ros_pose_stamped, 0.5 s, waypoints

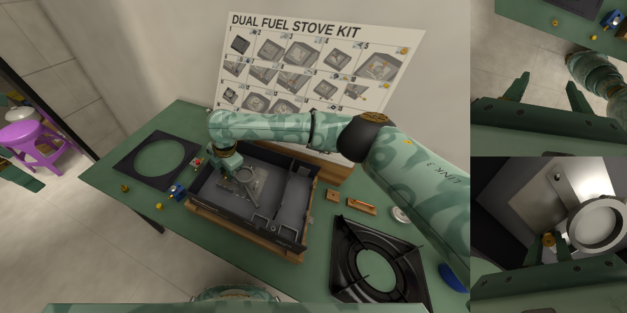R 472 29 75, 0 0 -100, -76 -65 0, 24. L 335 434 255, 0 0 -100, -34 -94 0, 70. Base. Head 0 50. Camera 153 0 544, 64 0 -76, 0 -100 0
right_pose: {position: {x: 0.4719, y: 0.0295, z: 0.0746}, orientation: {x: -0.908, y: 0.419, z: -0.001, w: 0.001}}
right_gripper: {position: 0.0238}
left_pose: {position: {x: 0.3352, y: 0.4343, z: 0.2551}, orientation: {x: 0.985, y: -0.175, z: -0.001, w: 0.001}}
left_gripper: {position: 0.0703}
base: {forward: 0.0000, left: 0.0000, turn_left: 0.000}
head: {pan: 0.000, tilt: 0.870}

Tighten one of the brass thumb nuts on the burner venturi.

right_pose: {position: {x: 0.4703, y: 0.0305, z: 0.0751}, orientation: {x: -0.896, y: 0.443, z: 0.001, w: 0.005}}
right_gripper: {position: 0.0388}
left_pose: {position: {x: 0.3350, y: 0.4345, z: 0.2550}, orientation: {x: 0.985, y: -0.175, z: -0.001, w: 0.001}}
base: {forward: 0.0000, left: 0.0001, turn_left: 0.000}
